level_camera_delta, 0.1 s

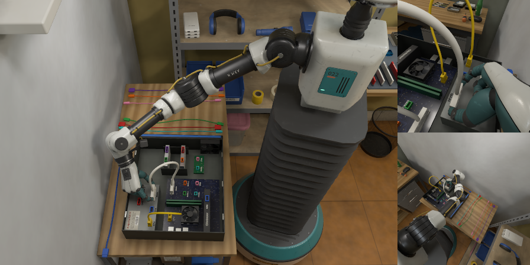R -183 1119 555, 49 87 -2, -4 -1 -100, 29, tips 22 17 124, 23 76 126, 6 45 63, -10 43 56, -22 41 51. Base. Camera 1215, 0 81 59, 100 0 0

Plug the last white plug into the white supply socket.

R503512502501499501485t496539487i497461486m500500500r500500500l501499500 B500500500
